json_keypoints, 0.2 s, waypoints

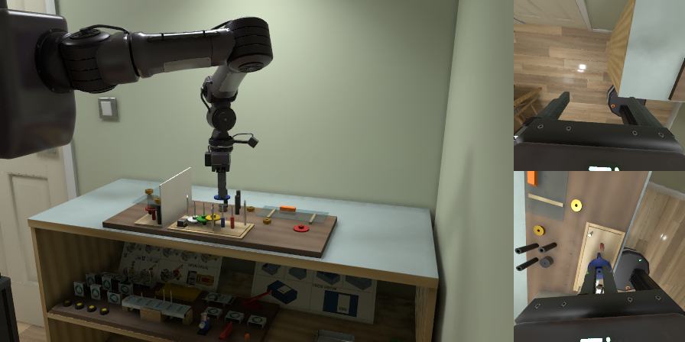R 422 -339 130, -1 1 -100, -94 -34 1, 12. L 480 420 290, 0 0 -100, 0 -100 0, 110. Base. Camera -648 -799 497, 92 31 -25, 32 -95 0
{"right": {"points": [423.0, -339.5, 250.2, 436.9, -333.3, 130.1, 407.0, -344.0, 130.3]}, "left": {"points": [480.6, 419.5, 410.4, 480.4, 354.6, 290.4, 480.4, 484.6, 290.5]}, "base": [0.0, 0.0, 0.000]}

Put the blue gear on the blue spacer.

{"right": {"points": [422.3, -340.8, 235.4, 431.1, -336.8, 115.4, 412.2, -343.5, 115.5]}, "left": {"points": [481.0, 420.0, 410.0, 480.7, 355.1, 289.9, 480.7, 485.1, 290.1]}, "base": [0.0, -0.1, 0.000]}
